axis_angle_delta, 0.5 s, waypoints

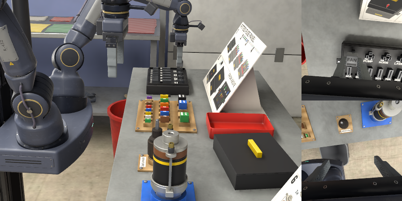R 324 -329 292, 0 0 -100, 0 -100 0, 110. L 482 459 96, 0 0 -100, 5 -100 0, 27. Base. Camera 477 -1353 596, -6 93 -36, 100 7 2

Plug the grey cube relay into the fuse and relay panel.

right position: 0.0 -0.1 0.0; rotation: -0.94 0.34 0.06 0.3
left position: 0.0 0.0 -1.8; rotation: -0.51 -0.13 -0.85 0.4; gripper: 0.0
base: 0.0 -0.1 0.0
